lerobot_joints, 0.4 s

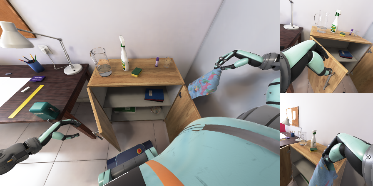R joints -25 44 72 106 109 -84 -13, 321 -542 1070, 35 54 -76, 91 0 42, 0, tips 13 41 125, 21 51 126, 4 53 125, -12 50 121. L joints 42 80 -82 121 -38 5 150, 393 200 851, -10 -73 -68, -97 23 -10, 36, tips 14 -22 125, 21 -72 125, 4 -73 125, -13 -73 122. Torso joints 405. Camera 118 -31 1345, 58 -26 -77, -40 -92 1
{"right_j1.pos": -25.3, "right_j2.pos": 44.3, "right_j3.pos": 71.8, "right_j4.pos": 106.3, "right_j5.pos": 108.7, "right_j6.pos": -83.8, "right_j7.pos": -13.1, "right_grip.pos": 0, "right_thumb_x.pos": 12.7, "right_thumb_y.pos": 41.3, "right_thumb_z.pos": 124.6, "right_index_x.pos": 21.4, "right_index_y.pos": 50.7, "right_index_z.pos": 125.8, "right_middle_x.pos": 4.3, "right_middle_y.pos": 53.4, "right_middle_z.pos": 125.5, "right_ring_x.pos": -12.4, "right_ring_y.pos": 49.6, "right_ring_z.pos": 120.7, "left_j1.pos": 42.3, "left_j2.pos": 79.5, "left_j3.pos": -82.5, "left_j4.pos": 121.4, "left_j5.pos": -37.9, "left_j6.pos": 5.1, "left_j7.pos": 150.4, "left_grip.pos": 37, "left_thumb_x.pos": 14.4, "left_thumb_y.pos": -21.5, "left_thumb_z.pos": 124.7, "left_index_x.pos": 20.6, "left_index_y.pos": -71.9, "left_index_z.pos": 125.3, "left_middle_x.pos": 4.4, "left_middle_y.pos": -72.9, "left_middle_z.pos": 125.2, "left_ring_x.pos": -12.7, "left_ring_y.pos": -72.7, "left_ring_z.pos": 121.7, "t1.pos": 405.0}

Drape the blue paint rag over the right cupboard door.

{"right_j1.pos": -25.3, "right_j2.pos": 44.3, "right_j3.pos": 71.8, "right_j4.pos": 106.3, "right_j5.pos": 108.7, "right_j6.pos": -83.8, "right_j7.pos": -13.1, "right_grip.pos": 1, "right_thumb_x.pos": 16.1, "right_thumb_y.pos": 57.8, "right_thumb_z.pos": 118.7, "right_index_x.pos": 20.5, "right_index_y.pos": 39.5, "right_index_z.pos": 122.0, "right_middle_x.pos": 4.6, "right_middle_y.pos": 49.2, "right_middle_z.pos": 123.2, "right_ring_x.pos": -12.4, "right_ring_y.pos": 49.4, "right_ring_z.pos": 120.7, "left_j1.pos": 42.3, "left_j2.pos": 79.5, "left_j3.pos": -82.5, "left_j4.pos": 121.4, "left_j5.pos": -37.9, "left_j6.pos": 5.1, "left_j7.pos": 150.4, "left_grip.pos": 38, "left_thumb_x.pos": 14.5, "left_thumb_y.pos": -21.5, "left_thumb_z.pos": 124.7, "left_index_x.pos": 20.4, "left_index_y.pos": -72.0, "left_index_z.pos": 125.3, "left_middle_x.pos": 4.3, "left_middle_y.pos": -73.2, "left_middle_z.pos": 125.3, "left_ring_x.pos": -12.7, "left_ring_y.pos": -72.5, "left_ring_z.pos": 121.8, "t1.pos": 405.0}
